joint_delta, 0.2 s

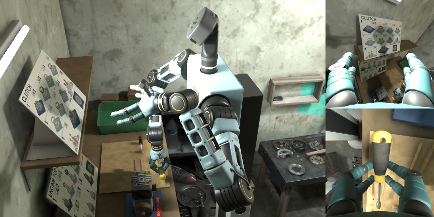R joints 39 44 -101 109 39 -65 75, 244 -146 66, -6 1 -100, 99 8 -6, 23, tips 19 -19 129, 19 21 130, -19 17 130, -19 -18 131. L joints 11 70 40 143 -80 68 -58, 385 204 695, 74 -59 -33, -54 -81 23, 112, tips 19 66 131, 19 -66 131, -19 -66 131, -19 66 131. Torso joints 921. Base. Camera 399 1167 1305, -11 -83 -55, -99 16 -3

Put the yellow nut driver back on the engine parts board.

R470455494421470521560485t500525488i501459474m501466481r501533482 L500498500501499500500500 B500500500
